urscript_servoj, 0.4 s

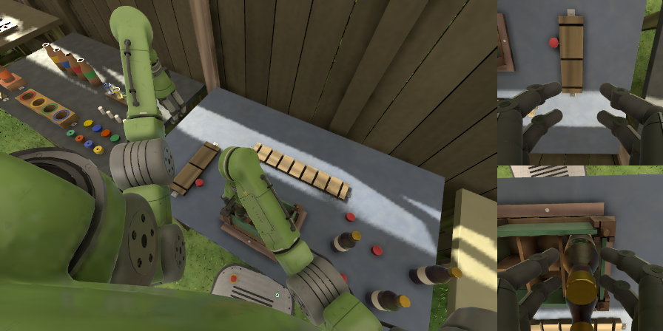R joints -52 -10 55 70 116 153 89, 331 124 146, 0 0 -100, 20 98 0, 45, tips 19 -31 146, 18 30 147, -18 31 147, -18 -30 147. L joints 29 7 89 22 76 -165 -56, 494 424 312, 0 -1 -100, 22 98 -1, 42, tips 19 29 147, 18 -29 147, -18 -29 147, -18 29 146. Torso joints 778. Base. Camera 98 24 810, 49 16 -85, 32 -95 0
servoj([-0.9075, -0.1804, 0.9535, 1.2293, 2.0290, 2.6649, 1.5619]) # right
rq_move(164) # right
set_thumb([0.019, -0.031, 0.146]) # right
set_index([0.018, 0.030, 0.147]) # right
set_middle([-0.018, 0.031, 0.147]) # right
set_ring([-0.018, -0.030, 0.147]) # right
servoj([0.5035, 0.1170, 1.5617, 0.3889, 1.3224, -2.8809, -0.9766]) # left
rq_move(170) # left
set_thumb([0.019, 0.029, 0.147]) # left
set_index([0.018, -0.029, 0.147]) # left
set_middle([-0.018, -0.029, 0.147]) # left
set_ring([-0.018, 0.029, 0.146]) # left
set_torso([0.778])
set_base([0.000, 0.000, 0.0000])

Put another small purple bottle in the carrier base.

servoj([-0.8608, -0.3191, 1.4627, 0.9264, 1.8290, 2.8865, 1.3491]) # right
rq_move(161) # right
set_index([0.018, 0.031, 0.147]) # right
set_ring([-0.018, -0.031, 0.147]) # right
servoj([0.5023, 0.1170, 1.5625, 0.3882, 1.3220, -2.8810, -0.9755]) # left
set_middle([-0.018, -0.029, 0.146]) # left
